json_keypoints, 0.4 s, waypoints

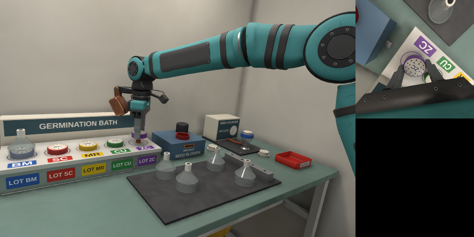R 841 219 111, -1 0 -100, -77 64 1, 55. Base. Camera 139 581 354, 78 -59 -22, -58 -81 9
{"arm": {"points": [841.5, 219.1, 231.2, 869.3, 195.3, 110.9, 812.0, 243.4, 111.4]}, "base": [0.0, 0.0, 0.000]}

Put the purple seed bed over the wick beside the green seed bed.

{"arm": {"points": [851.4, 216.7, 223.2, 877.7, 194.8, 103.1, 824.5, 238.8, 103.3]}, "base": [-0.1, 0.0, 0.000]}
